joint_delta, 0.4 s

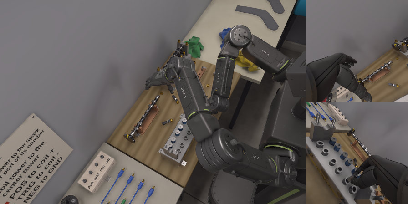R joints 114 12 -115 122 61 -68 109, 427 43 116, 0 0 -100, 98 19 0, 1, tips 13 29 104, 13 48 106, 6 38 53, -9 36 47, -18 35 42. L joints 140 24 -119 87 104 -68 57, 565 87 374, 0 0 -100, -100 0 0, 81, tips 13 10 103, 18 -89 104, 3 -90 105, -11 -90 102, -24 -88 86. Torso joints 696. Base. Camera 275 560 1108, 33 -45 -83, -88 -46 -10

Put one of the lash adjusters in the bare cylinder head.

R500505498503498501499499t501513496i502486495m500500500r500500500l500500500
